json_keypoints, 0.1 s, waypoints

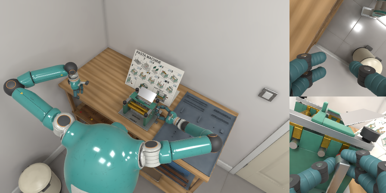R 465 -187 89, 39 91 -12, 85 -31 43, 4, tips 0 -9 144, 12 12 145, -12 12 147. L 332 332 200, 0 -1 -100, -97 -24 0, 30, tips 0 24 145, 12 -24 147, -12 -23 147. Base. Camera -372 -264 1249, 62 13 -78, 29 -96 6
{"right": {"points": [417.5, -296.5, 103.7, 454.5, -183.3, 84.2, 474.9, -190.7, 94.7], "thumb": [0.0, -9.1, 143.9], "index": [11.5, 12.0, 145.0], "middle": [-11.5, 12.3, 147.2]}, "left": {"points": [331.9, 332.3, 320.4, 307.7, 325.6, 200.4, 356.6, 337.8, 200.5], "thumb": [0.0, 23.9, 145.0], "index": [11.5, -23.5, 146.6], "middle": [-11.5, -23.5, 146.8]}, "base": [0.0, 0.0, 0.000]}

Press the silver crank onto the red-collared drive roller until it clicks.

{"right": {"points": [417.3, -300.8, 104.2, 455.5, -188.2, 85.2, 472.5, -194.3, 93.9], "thumb": [0.0, 27.4, 117.6], "index": [11.5, -19.1, 128.5], "middle": [-11.5, -21.1, 127.9]}, "left": {"points": [332.4, 330.9, 320.7, 307.1, 324.3, 200.8, 356.3, 336.9, 200.5], "thumb": [0.0, 24.2, 145.0], "index": [11.5, -23.4, 146.6], "middle": [-11.5, -23.4, 146.8]}}
